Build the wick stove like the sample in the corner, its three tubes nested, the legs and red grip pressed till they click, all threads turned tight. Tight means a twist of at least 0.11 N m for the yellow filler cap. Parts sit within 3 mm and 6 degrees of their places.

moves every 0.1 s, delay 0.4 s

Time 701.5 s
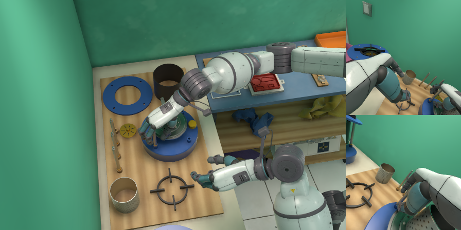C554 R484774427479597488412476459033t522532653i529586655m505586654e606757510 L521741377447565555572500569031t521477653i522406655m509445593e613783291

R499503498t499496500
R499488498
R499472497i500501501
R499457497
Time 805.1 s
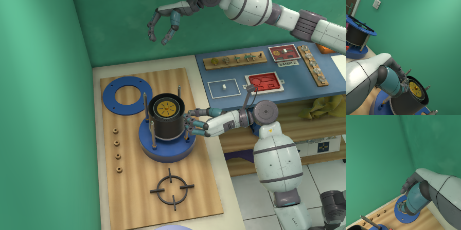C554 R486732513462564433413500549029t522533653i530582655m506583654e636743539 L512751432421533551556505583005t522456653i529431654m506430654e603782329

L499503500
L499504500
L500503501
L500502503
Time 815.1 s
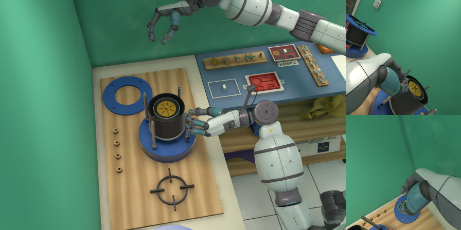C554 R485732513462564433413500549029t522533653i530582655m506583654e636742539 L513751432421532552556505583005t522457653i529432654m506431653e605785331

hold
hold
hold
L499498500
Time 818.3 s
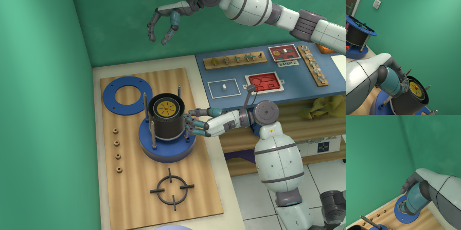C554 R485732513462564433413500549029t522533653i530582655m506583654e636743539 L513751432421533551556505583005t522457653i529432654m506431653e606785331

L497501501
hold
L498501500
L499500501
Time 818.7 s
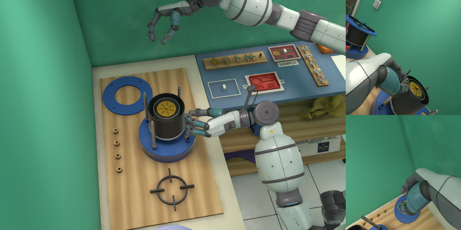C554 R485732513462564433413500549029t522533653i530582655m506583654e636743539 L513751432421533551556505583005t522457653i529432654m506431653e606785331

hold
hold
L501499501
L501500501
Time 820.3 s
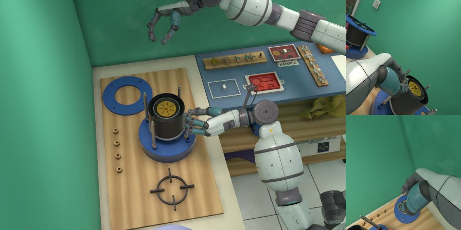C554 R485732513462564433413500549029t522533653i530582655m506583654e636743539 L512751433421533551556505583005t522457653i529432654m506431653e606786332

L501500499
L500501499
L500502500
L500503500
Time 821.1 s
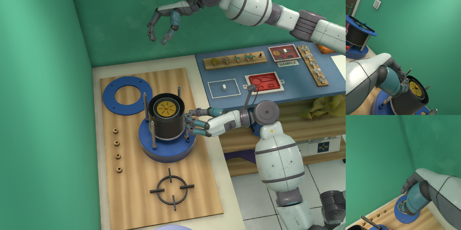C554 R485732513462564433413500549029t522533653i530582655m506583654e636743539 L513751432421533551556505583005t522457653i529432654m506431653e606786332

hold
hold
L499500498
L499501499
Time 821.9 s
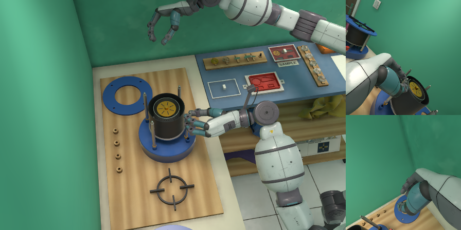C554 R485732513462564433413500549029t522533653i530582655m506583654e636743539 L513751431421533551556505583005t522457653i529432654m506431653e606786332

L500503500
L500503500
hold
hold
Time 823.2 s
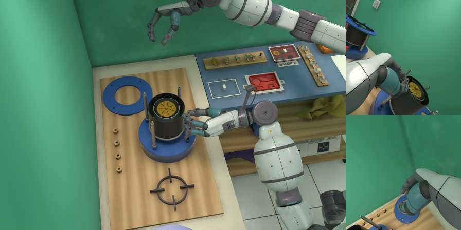C554 R485732513462564433413500549029t522533653i530582655m506583654e636743539 L512751432421534551556505583005t522457653i529432654m506431653e606786332

L500503500
L500503499
L500504499
L499503500
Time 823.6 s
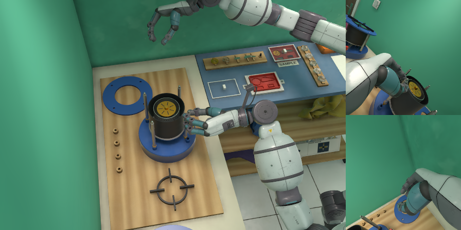C554 R485732513462564433413500549029t522533653i530582655m506583654e636743539 L512751432421533551556505583005t522457653i529432654m506431653e606786333

L498502502t500482494i500511496m500507497
L499502501
hold
L501503499
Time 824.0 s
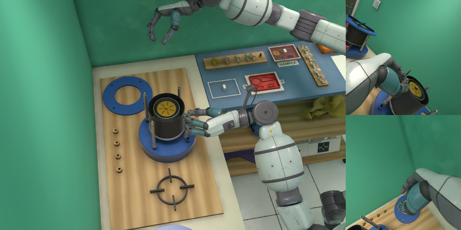C554 R486732513462564433413500549029t522533653i530582655m506583654e636743539 L512751432421533551556505583005t522457653i529432654m506431653e607786333

hold
L500504500
L498503501
L499502502
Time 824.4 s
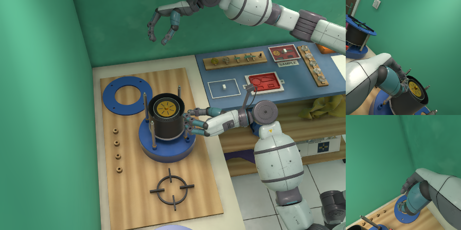C554 R485732513462564433413500549029t522533653i530582655m506583654e636743539 L512751432421533551556505583005t522456653i530432654m506431653e607787333

hold
L500503501
L500503500
L500504500
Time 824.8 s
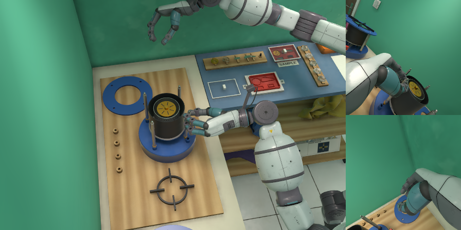C554 R485732513462564433413500549029t522533653i530582655m506583654e636743539 L512751432421533551556505583005t522457653i530432654m506431654e607787333

hold
L499503501
L499502501
hold
hold
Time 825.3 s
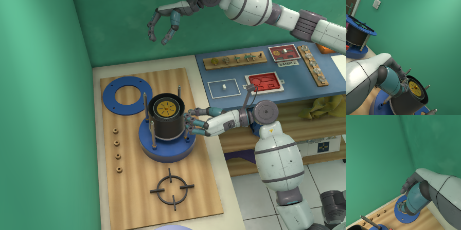C554 R486732513462564433413500549029t522533653i530582655m506583654e636743539 L513751432421533551556505583005t522456653i530432654m506431654e607787333

hold
L500503500
L500503501
L500502501
L500501500
L500502500
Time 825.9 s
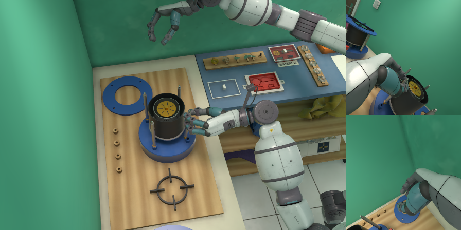C554 R485732513462564433413500549029t522533653i530582655m506583654e636743539 L513751433421533551556505583005t522457653i530432654m506431654e607787333

L499503500
hold
L499504500
L500503501
L501502500
L499502499
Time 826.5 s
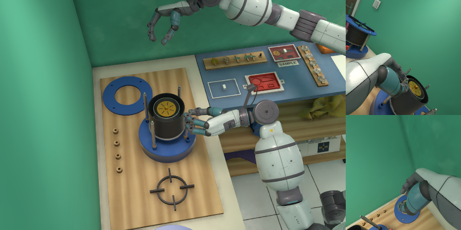C554 R486732513462564433413500549029t522533653i530582655m506583654e636743539 L513751433421533551556505583005t522457653i530432654m506431654e607787333

hold
L499503500
hold
hold
hold
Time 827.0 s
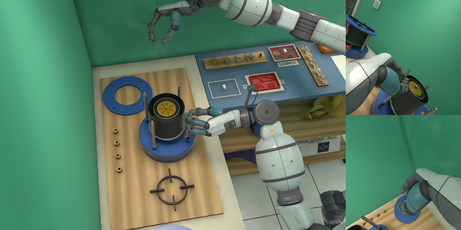C554 R485732513462564433413500549029t522533653i530582655m506583654e636743539 L513751432421533551556505583005t522457653i530432654m506431654e607787333

L501502500
hold
L499501499
L499500498
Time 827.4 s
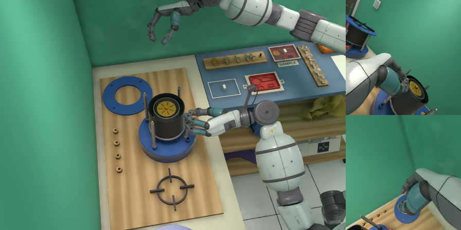C554 R486732513462564433413500549029t522533653i530582655m506583654e636743539 L513751432421533551556505583005t522457653i530432654m506430654e608787333

L499501499
L499500499
L500499499
L500501499
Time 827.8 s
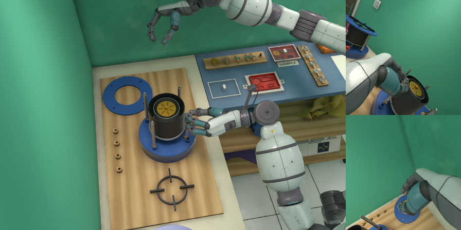C554 R485732513462564433413500549029t522533653i530582655m506583654e636743539 L513751432421533551556505583005t522456653i530432654m506430654e608787333

L500502500
L500503500
hold
L499504500
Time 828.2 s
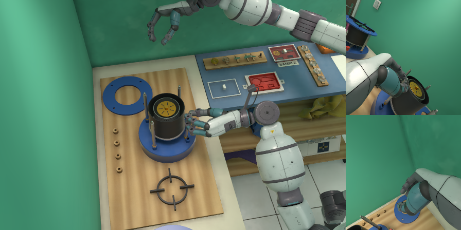C554 R485732513462564433413500549029t522533653i530582655m506583654e636743539 L513751432421533551556505583005t522456653i530432654m506431654e608788333

L499503501
L498502500
L497502499
L497501499
L498500499
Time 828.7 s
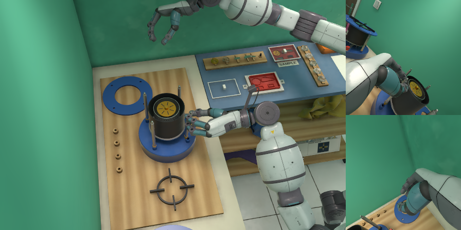C554 R485732513462564433413500549029t522533653i530582655m506583654e636743539 L513751432421533551556505583005t522456653i530432654m506431654e608788333

L499501499
L499500500
L498499500
L499501500
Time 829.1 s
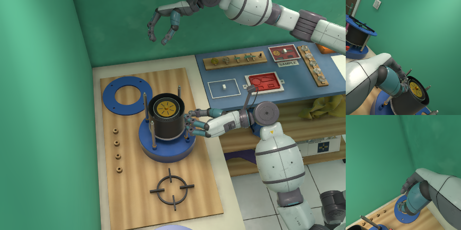C554 R485732513462564433413500549029t522533653i530582655m506583654e636743539 L513751431421534551556505583005t522456653i530432654m506431654e608788333

L500502500
L501502500
L500502500
L499503500
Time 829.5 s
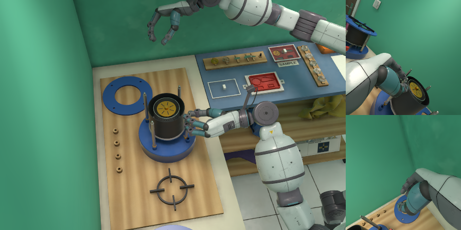C554 R485732513462564433413500549029t522533653i530582655m506583654e636743539 L512751431421534551556505583005t522456653i530432654m506431654e608788333

L499504500
L500504500
L501504500
L500503500
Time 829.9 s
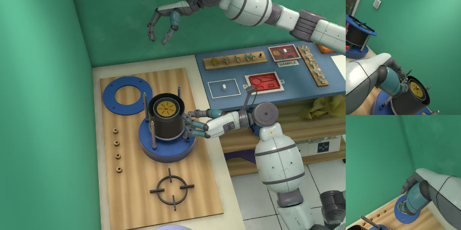C554 R485732513462564433413500549029t522533653i530582655m506583654e636743539 L512752431421534551556505583005t522456653i530432654m506431654e608788333

L500503500
L500504500
L500505500
L500504500
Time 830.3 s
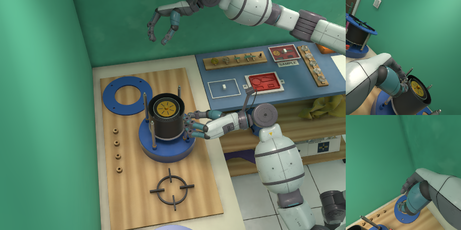C554 R485732513462564433413500549029t522533653i530582655m506583654e636743539 L512754431421534551556505583005t522456653i530432654m506431654e609789332

L500505500
L499506500
hold
hold
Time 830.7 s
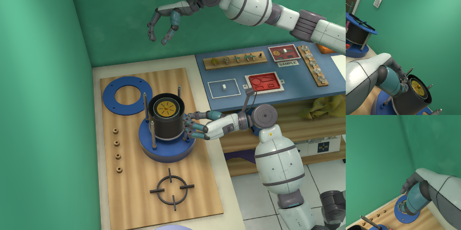C554 R486732513462564433413500549029t522533653i530582655m506583654e636742539 L512754431421533551556505583005t522456653i530432654m506431654e610789332

L499505501
hold
L499504501499500500500
L499501500500500500500
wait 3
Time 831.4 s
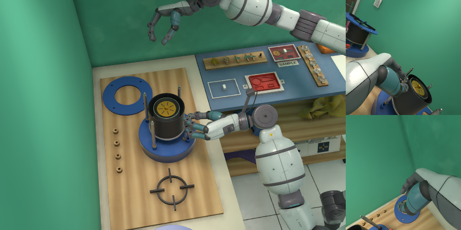C554 R486732513462564433413500549029t522533653i530582655m506583654e636743539 L512755431421533551556506583004t522456653i530432654m506431654e610789332

hold
L500504500t500479492i499513495m501509496
L499507500t502469487i499520491m501512494
L499510500t502467486i499521491m501513494
L499512501i498522490m500514493
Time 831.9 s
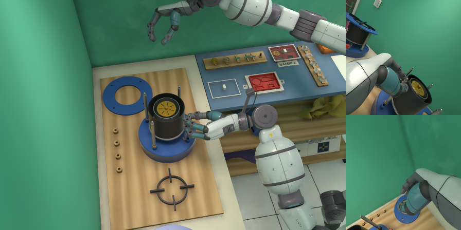C554 R485732513462564433413500549029t522533653i530582655m506583654e636743539 L512754431421533551556506583004t522456653i530432654m506431654e610790332

L498512501i497521491
Lt502467485i498523489m501512495
hold
L497510502
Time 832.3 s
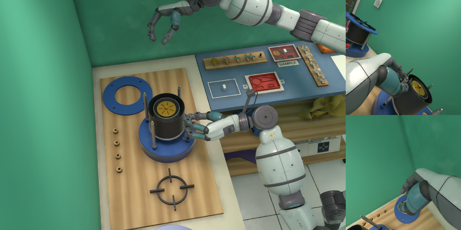C554 R486732513462564433413500549029t522533653i530582655m506583654e636742539 L513755431420532551556506583003t524455652i531432654m506431653e611790332

hold
L498509501
L498511501
hold
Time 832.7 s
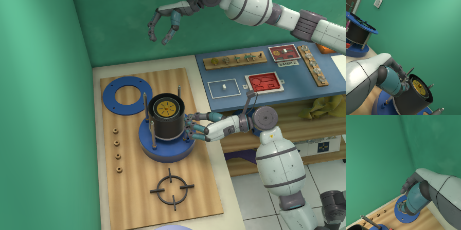C554 R486732513462564433413500549029t522533653i530582655m506583654e636743539 L513756431421532551556506583002t527455652i534434654m507431653e611790332

hold
hold
L497512501t499466484
L497514501t499465484
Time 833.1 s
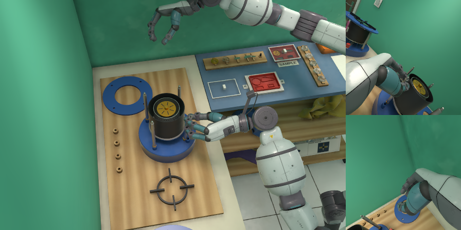C554 R486732513462564433413500549029t522533653i530582655m506583654e636743539 L513756431420532551556506583001t527455652i534434654m507431653e611791332

Lm500513495
L499501501i495519491
Lt498507503i497496502m499493505
Lt499504503i496499502m499495505
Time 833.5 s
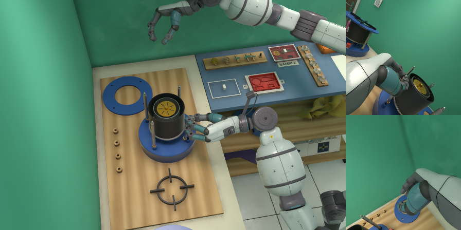C554 R485732513462564433413500549029t522533653i530582655m506583654e636743539 L512760431421533551556506583000t523447650i533437653m507440650e612792332

R500501500 Lt499502503
Lt500498501
L500500500t501494498i500505498m500502499
R501502498 L506498497t501500499i500500499m500497500
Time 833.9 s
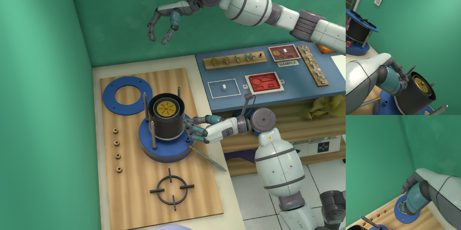C554 R486732513462564433413500549029t522533653i530582655m506583654e636742539 L512760431421533551556506583000t521450652i531434654m506436653e612792332

R503506496 L512495492t501511500i500487501m500487500
R506512494500501500500 L517494488498503499500t501519500i500480501m500479500
R508516492 L519494487496506499500t500519501i500481500m500482500e503501476
R509518489500501500500 L515498489494510498500e499497469
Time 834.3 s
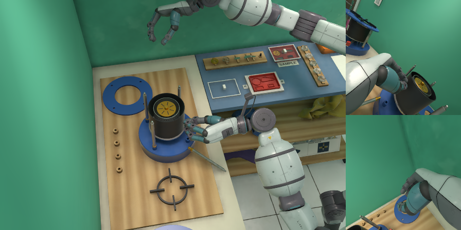C554 R485733513462564433413500549029t522533653i530582655m506583654e636743539 L514759430421533551556505583000t521450652i530435655m505435654e613792331

R509520489 L509501492492513497500e495492466
R509521489500501500500 L505502494490515496500e493488464
R509520490 L505503495490516496500e493486464
R509520490500501500500 L506503495490517496500e492484464
